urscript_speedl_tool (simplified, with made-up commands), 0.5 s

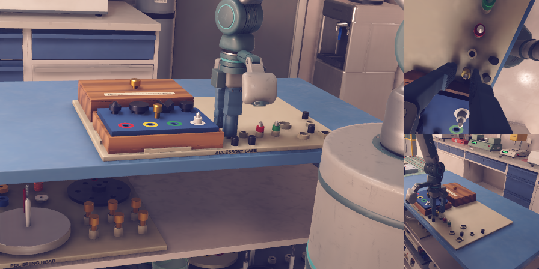R 91 421 1256, 0 100 0, 35 -1 -94, 31. Base. Camera 455, 3 33 94, 100 -8 0

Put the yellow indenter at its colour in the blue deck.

speedl(in_tool([0.000, -0.004, 0.004, -0.01, 0.00, 0.00]), a=5)
rq_move(220)
set_base([0.000, 0.000, 0.000])
